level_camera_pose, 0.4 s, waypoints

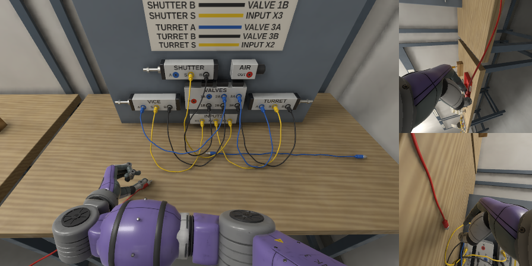R -176 465 285, 59 55 59, -70 -1 71, 10, tips 15 29 124, 15 64 125, 6 44 74, -10 40 66. L -560 399 -13, -83 56 -2, 3 1 -100, 2, tips 15 -35 124, 16 -58 126, 6 -45 64, -10 -43 57. Base. Head 0 45. Camera 528, 0 70 71, 100 0 0
R456616321559555559430499571010t500500500i500500500m500500500r500500500 L360600247417556498503501400002t500500500i500500500m500500500r500500500 B500500500 E500500

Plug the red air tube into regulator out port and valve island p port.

R455622321557556560429498570009t501501500 L360600247417556498503501400001t501493498i501509497
